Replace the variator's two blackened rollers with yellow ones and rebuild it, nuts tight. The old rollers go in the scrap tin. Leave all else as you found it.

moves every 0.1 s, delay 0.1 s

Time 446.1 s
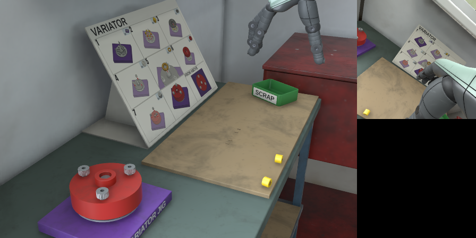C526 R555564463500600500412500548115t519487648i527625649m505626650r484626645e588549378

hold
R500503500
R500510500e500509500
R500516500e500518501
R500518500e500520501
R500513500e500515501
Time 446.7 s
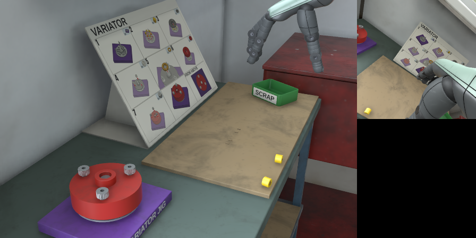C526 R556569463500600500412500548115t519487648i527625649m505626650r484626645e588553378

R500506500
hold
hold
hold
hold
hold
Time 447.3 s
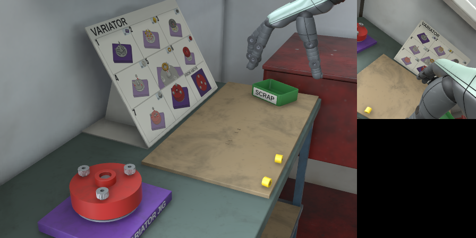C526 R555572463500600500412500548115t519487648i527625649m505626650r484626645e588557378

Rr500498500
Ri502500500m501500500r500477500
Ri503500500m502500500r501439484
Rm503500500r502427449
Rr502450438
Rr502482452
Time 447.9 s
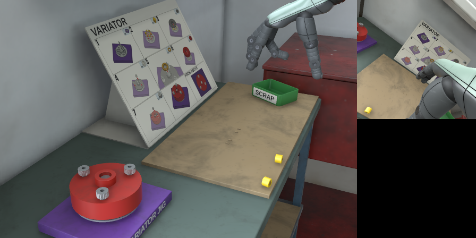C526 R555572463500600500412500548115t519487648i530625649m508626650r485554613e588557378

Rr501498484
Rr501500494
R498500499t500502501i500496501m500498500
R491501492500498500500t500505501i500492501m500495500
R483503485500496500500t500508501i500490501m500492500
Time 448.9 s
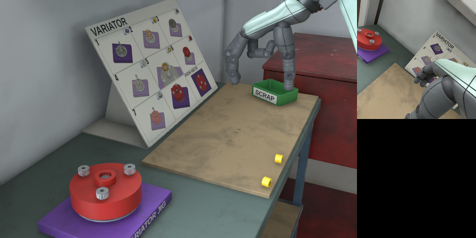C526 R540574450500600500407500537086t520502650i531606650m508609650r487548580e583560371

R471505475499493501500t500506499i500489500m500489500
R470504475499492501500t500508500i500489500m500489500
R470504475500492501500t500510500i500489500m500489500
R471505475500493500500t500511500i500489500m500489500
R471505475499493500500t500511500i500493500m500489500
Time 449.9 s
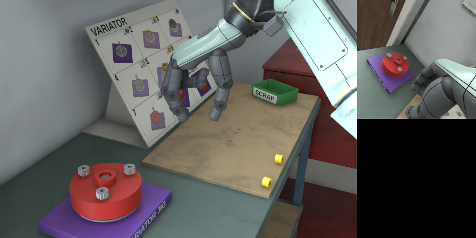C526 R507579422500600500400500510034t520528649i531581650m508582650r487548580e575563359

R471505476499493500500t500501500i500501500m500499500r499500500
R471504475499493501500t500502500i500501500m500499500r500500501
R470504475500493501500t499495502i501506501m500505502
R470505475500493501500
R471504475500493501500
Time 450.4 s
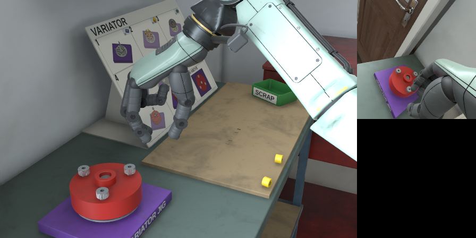C526 R491582408501600500400501496028t520532648i531580650m508579650r487548580e570563356

R471504475500493501500m500501500
R471505475499493501500
R472508476499493501500
R475510478500493501500
R482512485500494500500
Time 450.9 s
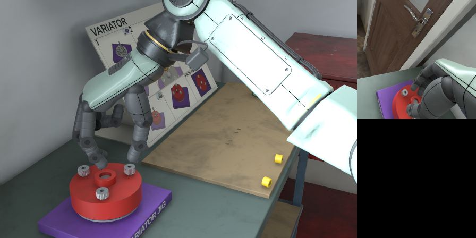C526 R475586394500600500402500482030t519532649i531581650m508581650r487548580e564562354

R489512491500495500500
R496507496
hold
hold
R500500500
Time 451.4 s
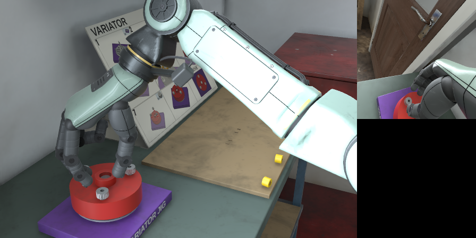C526 R470590391501600500403501477030t519532649i531581650m508581650r487548580e562561354

R500501500
R500504501
R501507502
R501510501
R501512500
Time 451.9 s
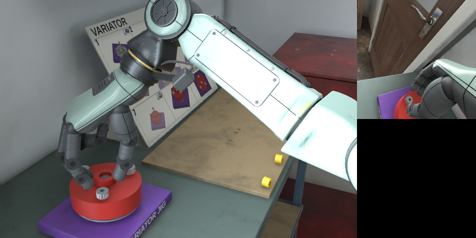C526 R471592391500600500403500477030t519532649i531581650m508581650r487548580e563562353

R500512500
R500512500
R500510500
R500507500
R500504500
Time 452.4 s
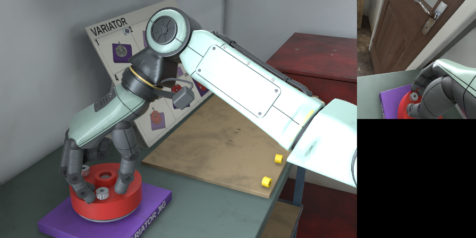C526 R471598391500600500403500477030t519532649i531581650m508581650r487548580e564562352

hold
hold
R500501500
Rt500502500i500499500m500498500
Rt500505500i500496500m500495500
hold
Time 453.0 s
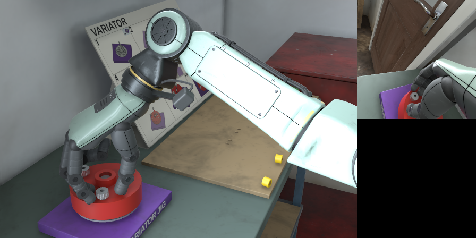C526 R471598391501600500403501477029t519532649i531580650m508580650r487548580e564562352

Rt500505500i500495500m500495500
Rt500505500i500495500m500495500
Rt500505500i500495500m500495500
Rt500505500i499500500m500499500
Rt500506500
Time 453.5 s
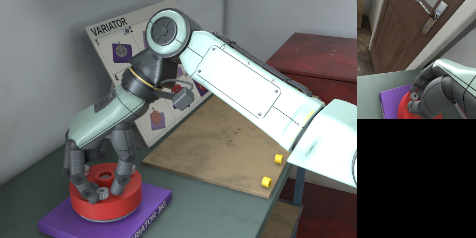C526 R471598391500600500403500477016t520538649i531575650m508573650r487548580e564562352

Rt500506500
Rt500507500
Rt500507500
Rt500505498i500497499m500497499
Rt501511495i499494498m500494497r500500498
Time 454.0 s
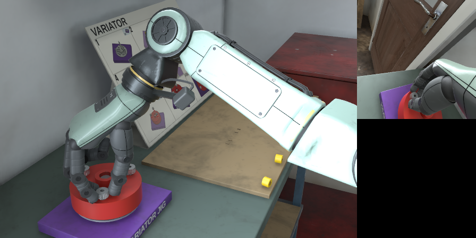C526 R471598391501600500403501477013t519543650i531577650m508574650r487548580e564562352

Rt502518493i499490497m500490496r500500496
Rt502520493i499490497m499490496
Rr500500496
Rr500500497
Rm500493497r500500497
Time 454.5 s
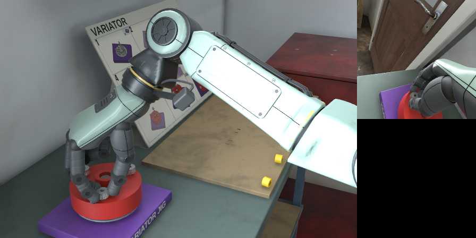C526 R471598392501600500403501477009t520545649i531575650m507571649r487549575e564562352

Rr500500497
R499501499500499501500t502522492i498489497m500492497r500501497
R499501500500492501500t503526489i497487496m500490495r500501497
R499501500500483500500t503527489m500489495r500501497
R499501500500474500500t503527489i497486495
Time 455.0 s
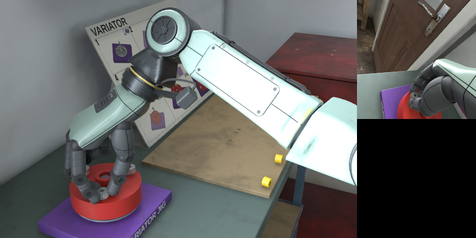C526 R471598392500600501405500469008t520545648i531575650m508571649r487549570e564562353

R499501500499467500500r499501498
R499501499499464500500
R500501499500465500500t501521493i499489497m500493497r500501499
R500501499500473499500t500507498i500496499m500498499r501500500
R501501498499482499500t500499500i500501500m500501500r501499501
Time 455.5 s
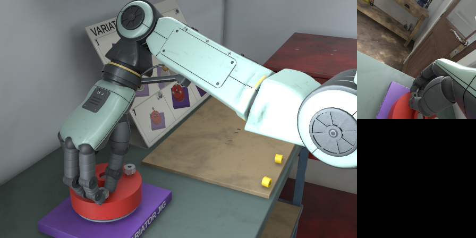C526 R470598392499600501440500420009t521545649i531575650m508570649r486551568e551555364

R501501498499491500500
Ri499501500m500501500
R502501499t500500499i500501500
Rt500498500i500503500m500503500
Rt501497500i500504500m500504500
Rt501497500i500503500
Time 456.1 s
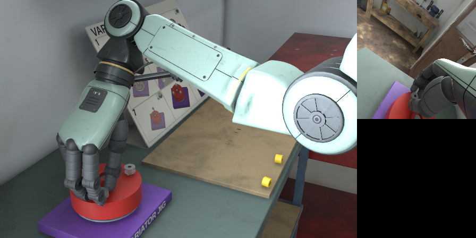C526 R470598392499600500450499413014t520542648i530577650m508573649r487550569e547552367

R501501500500505500500t501497500i499500500m500503499
R500501500500513500500i500498500m500500499
R500501500500523500500t501498500i500497500m500499500
R500501499500535500500i500497500m500498500
R501501498500542500500
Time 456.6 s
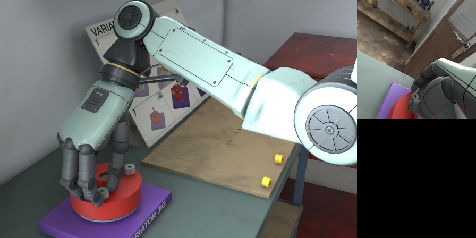C526 R470598392500600500434500425019t520539648i530578650m508576649r487550569e552555364

R501501498500542500500i500498500m500499500
R500501499501540501500t501500500
R499501500501538501500
R499500501501536501500t500498501m500501501r500499505
R499500502501534501500t499501501i499497499r500499511
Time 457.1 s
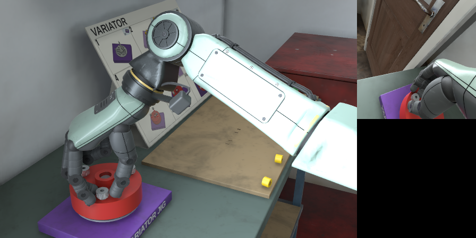C526 R470598390501600499400500490019t521539648i531578651m508575649r487550569e566563350

R500500503501533500500t499503500
R500501504501533500500t500505500
R501501506502527501500t500505500
R502500508502519501500m501500500
R503500510501505500500t500504500
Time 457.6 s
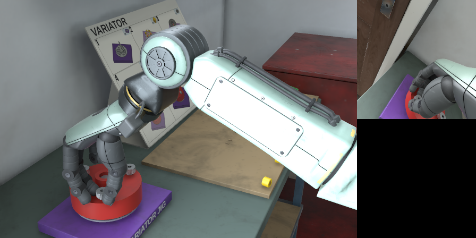C526 R469598388500600499411500545015t520542649i533575650m508578650r487549580e572565342

R503500510501490500500t500504500m501500500
R503500511501480500500t500504500
R503500510501474500500t499503499i497497500m500499500
R501501508501470500500t499512495i497491498m499494498r500500497
R500501507501467500500t499522490i496485495m499489495
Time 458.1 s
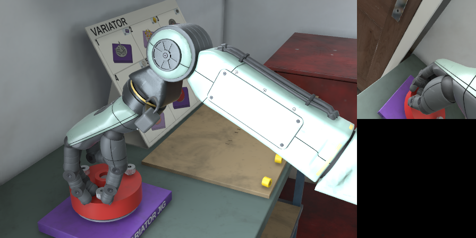C526 R470598389500600499403500523013t524546649i533578651m509578650r487549580e571565344

R500501507501466500500t498526488i497484494m499488495r500500496
R499500507501464501500i498488496r500500496
R498499507500462501500t496521491i498490497
R497499506500460500500r500500497
R496498505500458500500r500500497
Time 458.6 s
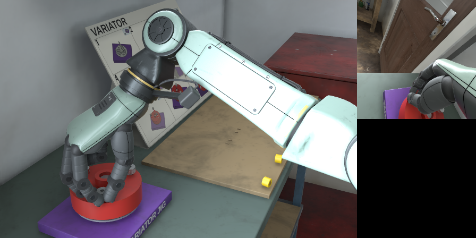C526 R471599390500600500410500456000t530553646i531569648m507574648r487549574e561561356

R496498504500462500500t494515493i498493497m500492497
R497498504500474500500t492502498i499498499m500497499r500500502
R497497503500485500500t489487503i500504501m501502502r500500507
Rt488481503i501506501m501504502r500499507
R497498503t487481503m501504502r499500505
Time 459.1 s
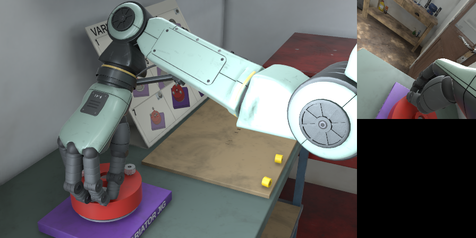C526 R471599391500600499449500414000t532552646i530570649m507573648r487549574e548552366

Rt487486501
R499500501500500500500t492491500
R500500500500504500500t494494500r500500501
R500500500500511500500t495496500m500499500
R500500501501522500500t498498501
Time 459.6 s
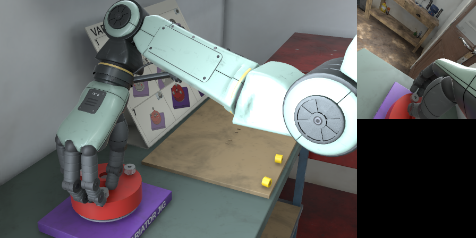C526 R470598391500600500448500415024t517534648i531576650m508577650r486548579e547552367

R500501501501534500500t503508499i500497500m500496499r500500498
R501501500500541501500t505517496i499494498m499494497r500500496
R501501498500542501500t505520495i499492498m499492497
R500500499501540501500t503509498i499495499m500497499r500500496
R499500499500538501500t502499501i500500501m500501501r500500497
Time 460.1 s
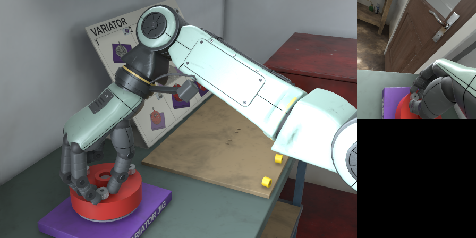C526 R470598391501600500407500462012t518542647i530573649m508572648r486548577e561561355

R499500499500536501500r500500497
R499500499501534500500t502505499i499498499m500499500r500501497
R499501499501532500500t502513496i499494498m500495498r500501497
R499500499501531500500t502515495m500494497r500501497
R499500499501525500500t502516495i499493498m500494498r500501497
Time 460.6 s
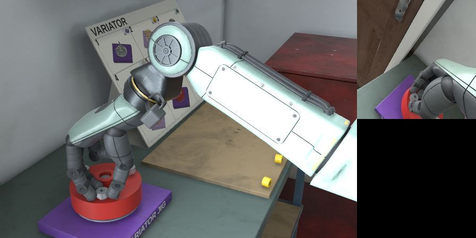C526 R470598391500600499404500529012t519541648i530572649m508571648r486549572e571565344

R498500500501516500500
R499500500500502500500r500501498
R499500500500488500500r500502498
R499500501500477500500
R499500501500470500500
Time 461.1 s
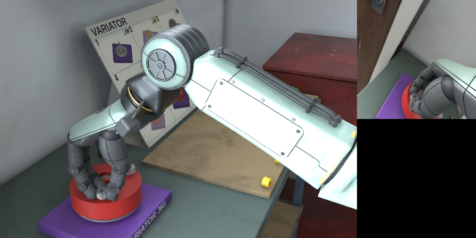C526 R470598391500600500411500545010t519541647i530572649m508570648r486551568e572565342

R499500501500468500500
R499500501500466500500
R499500501500464500500
R499500501499463500500
R499500501499461500500
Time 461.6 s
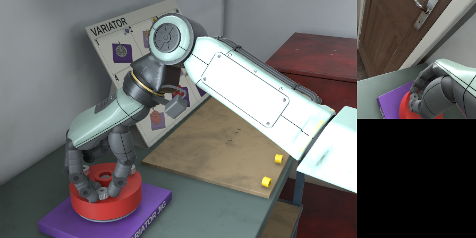C526 R470598391500600501401500485010t519541647i530572649m508570648r486552567e566563350

R499500501500459500500
R499500501500457499500
R499500501499461499500t500508498i499496499m500497499
R499500500499472500500t500501500i500499500m500499500
Rt500499500i500500499m500501500
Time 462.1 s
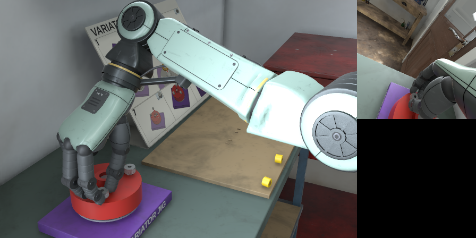C526 R470598392500600500438500421010t520542647i530573650m508570648r486552567e550554365

R500500500500505499500t499499500i500500499
R500500500500521499500t499499500i500501500m500502500
R500500499500534500500
R501500499500541500500
R501500499500541500500
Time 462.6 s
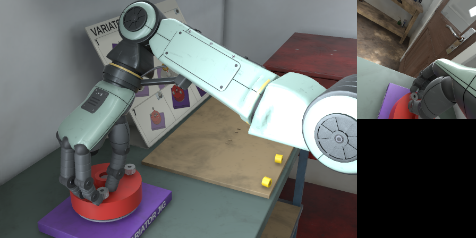C526 R470598392500600500424500435015t519539648i531575650m508572649r486552567e554557362

R500500499501540501500t500500499
R500501499501537501500
R500501498501534501500t500499500m500502501r500499503
R500500498501533500500t500497501i500497500m500498501r500496513
R500500499500532500500t500497501i500496500m500497501
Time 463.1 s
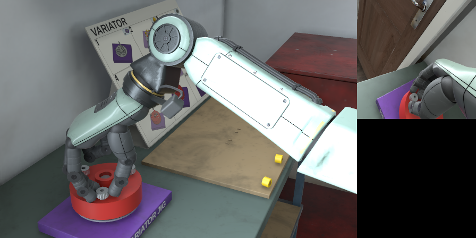C526 R470598391500600500400500503016t519538647i531574650m508572649r486552568e568564348

R499501499500531500500i500496500m500496500
R499501499501526500500i500501500m500495500
R500500499501518500500t501503500i500499500m500499500
R501500499501503500500t501510498i499496499m500496498r500501497
R501501499501488499500t502517496i499492498m499493496r500500496
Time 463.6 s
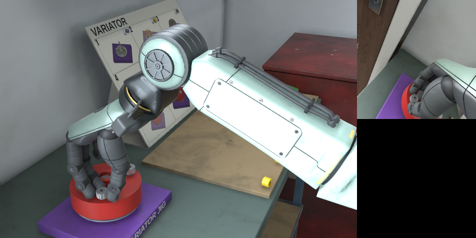C526 R470598391499600500415500552016t519536648i531572650m508570651r486548580e571565342

R501501500500478499500m499492496
R500500501499471500500t501511497m500493497r500500497
R500500501500468500500t500512496m500493497r500500497
R500500501500467500500t499514495i498492497m500492496r500500497
R500500501499465500500r500501497
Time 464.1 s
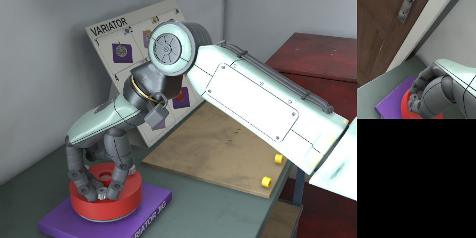C526 R470598391500600501401500513010t521540648i531570650m508569649r486549575e569564346

R500500501499464500500r500501497
R500500501500462500500m500493497r500501497
R500500502500459500500
R499500502499457499500t498514495r500501497
R499500502499461499500t499508497i499495498m500496498r500500499
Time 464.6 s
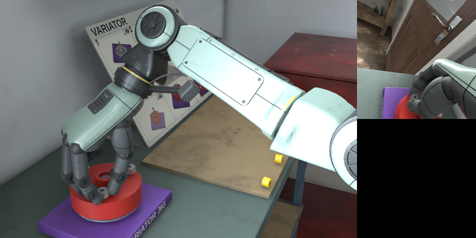C526 R470598391499600501417500444010t521541648i531570650m508569649r486550570e557559359

R499500502500473499500t500501500i500499500m500499500r500500501
R500500501500488499500t500499500i499500500m500501500
R500500501500504499500t499499500i499500500
R500500501500519499500t499499500m500501500
R501500500500533500500t499499500i500500499m500501499
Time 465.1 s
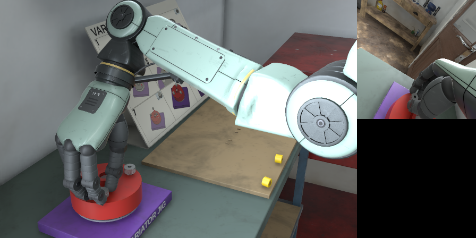C526 R470598391500600500444500417013t522539648i530572650m508570650r486550570e548553366

R501500499501541500500t500498500i500500499m500502499
R501500499501542500500i500500499
R500500499500540501500t500499500
R500501499500538501500t500501500
R500501499501536500500t499499501i500502501m500502501r500499503
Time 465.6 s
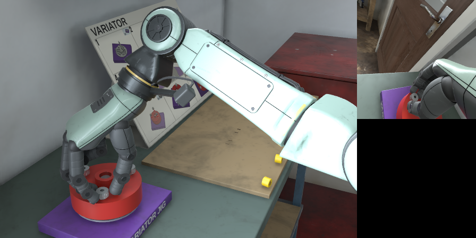C526 R470598391500600499403500475017t521537648i531573649m508573649r486550571e563562353

R500500499501534500500t498501501i500498501m500498501r500499509
R500500499501533500500t498503501i500497501m500497501
R499501499501532500500t499505500i500494500m500496500
R499501499501525500500t500505500i500499500m500495500
R500501499501517500500t501501500m500498500
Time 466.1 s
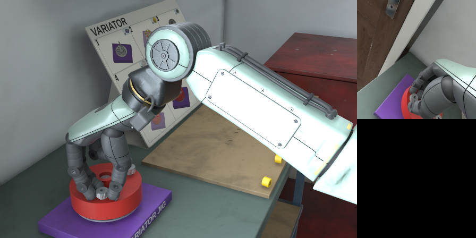C526 R470598391500600500408500539013t519538649i531571651m508571650r486549579e571565343

R500501499500503500500t502508498i499496498m500497498r500500499
R500501499500489500500t503515495i499491497m500494496r500500496
R500501500500478500500t503521493i498488496m499491495
R500500500500471500500t502518494i498490497m499492496r500500496
R500500501500468500500i498490497r500500497
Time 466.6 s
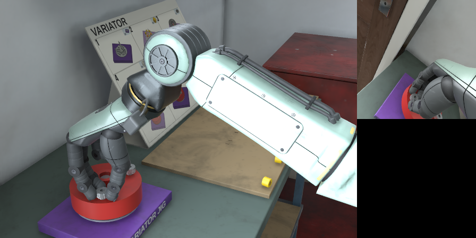C526 R470598391500600500407500536010t520541649i531570650m508569649r486549576e571565343

R499500501500467500500t501518494i498489496m500492497r500500497
R500500501500466500500t500518494m500493497r500501497
R500500501500464500500r500501497
R499500501500461500500
R499500501499459499500r500501497
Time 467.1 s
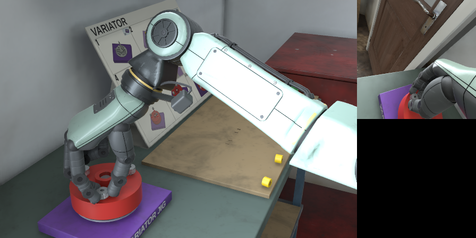C526 R470598391500600501404500472009t520541648i531570650m507569649r486550572e563562353

R499500502499458499500
R499500502500461499500t500511497i499494498m500496498
R499500501500472500500t500502500i500499500m500499500r500499501
R500500501500484500500t500499500i499500500m500501500r500499502
R500500501500494499500t499499500
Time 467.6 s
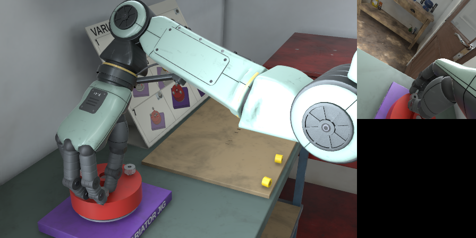C526 R470598391499600500445500416010t521541649i531571650m507569649r486550569e548553366

Ri500500499m500501499
Rt499499500m500501500
Rt500496500i500503500m500504500
Rt500495500i499503500m500504500
Rt500495500i499503500
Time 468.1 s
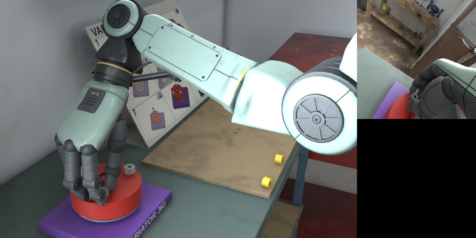C526 R470598392500600500450500414015t520539649i531574650m507571649r486550571e547551367

Rt500498500m500501500
R500500500500506500500i501500500
R500500500500514500500i500499500
R501500499500526500500t500501500
R501500498500537500500
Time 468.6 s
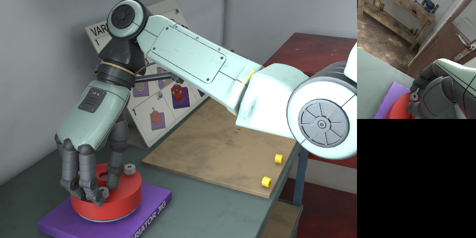C526 R470598392500600500441500419022t520534649i531576650m507574649r486550571e549553366

R501500498500541501500i500501500r500500501
R501500498500541501500t500501500m500501500r500500502
R501500498501539500500r500499504
R500501499501536500500t499501500r500499505
R500501499501535501500t499501500i500498500m501500501r500499507
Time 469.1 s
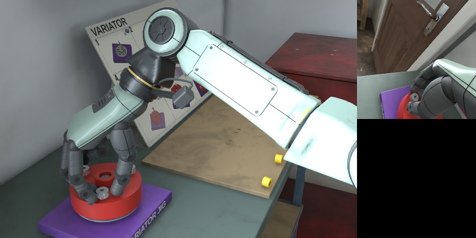C526 R470598391501600500402501480021t520536649i531576650m507575649r486549573e564562352

R500500499501533501500t499505500i500495500m501496501
R500500499501532500500i500495500
R500500499500530500500t500505500i500494500m500494500
R500501499501523500500t500501500i500499500m500498499
R500501499501514500500t501507498i499496499m500495498r500500499
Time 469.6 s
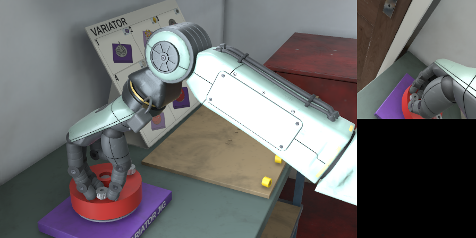C526 R470598391500600499409500542013t519540649i531572650m508572651r486548580e571565343

R500501499500499500500t502515495i499494497m499492496r500500496
R500501500500485500500t503519493i498491496m499490495
R500500500500475500500t503518494r500500496
R500500500500470500500t502518494i498491497m500490496r500500497
R500500501500468500500r500500497
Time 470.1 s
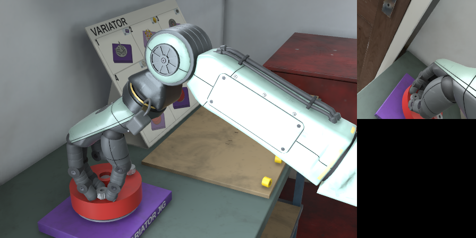C526 R470598391500600500406500533010t520542648i531571649m508571650r486548576e571565343

R500500501500466500500r500501497
R500500501500465500500t500518494r500501497
R500500501499463500500
R500500501499461500500r500501497
R499500501500459500500
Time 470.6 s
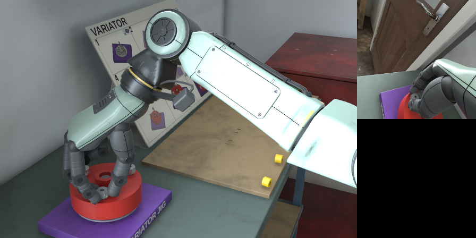C526 R470598391500600500405500467010t520542648i530571650m508571650r486549571e563562354

R499500501500458499500t500517494m499491496r500501498
R499500501500465499500t500508498i499496499m500496498r501500500
R499500500500476500500t500499500i499500500m501500500r500499502
R500500500500492500500i500501500m500501500
R500500500500509499500m500501500
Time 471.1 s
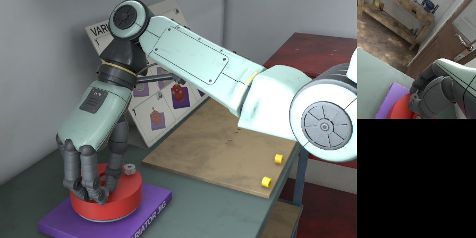C526 R470598391499600500447500415012t520540649i530571650m508571650r487550569e548553366

R501500500500525499500t499500500i500501500m500501500
R501500500500537500500t500499500i500501500m500502500
R501500499500542500500t500497500i500503500m500503500
R500500499501541500500i500503499m500503499
R500501499501540501500t500499500
